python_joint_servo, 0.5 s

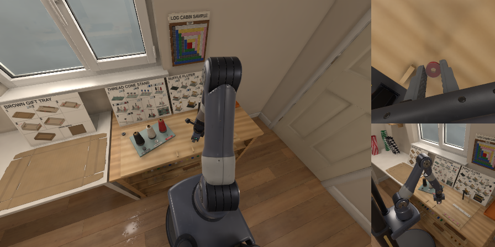R joints 15 46 110 23 22 -91, 423 -64 805, 10 13 -99, 81 -58 1, 24. Torso joints 513. Base. Camera 13 130 1533, 60 -19 -78, -31 -95 0
arm.servo_j([0.266, 0.796, 1.916, 0.408, 0.389, -1.589])
arm.gripper.move(0.024)
torso.move(0.513)
base.move(0.000, 0.000, 0.000)

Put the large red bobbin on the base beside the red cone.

arm.servo_j([-0.091, 0.822, 1.739, 0.181, 0.424, -0.625])
arm.gripper.move(0.017)
